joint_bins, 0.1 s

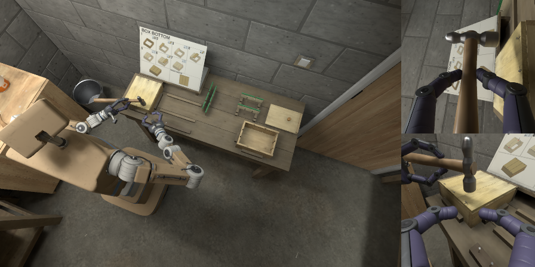R joints 30 64 -77 126 13 -6 136, 376 -137 125, 60 76 -24, 79 -62 0, 28, tips 0 -22 130, 0 22 130. L joints 21 28 -83 109 44 -4 26, 402 11 151, 78 -62 14, 6 -15 -99, 15, tips 0 18 146, 0 -14 145. Torso joints 512. Base. Camera -16 -629 1385, 29 12 -95, 35 -94 -1

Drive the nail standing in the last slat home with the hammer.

128 128 128 128 128 128 128 56 128 128 128 128 128 128 137 132 132 145 132 127 138 1 128 128 128 128 128 128 128 128 128 128
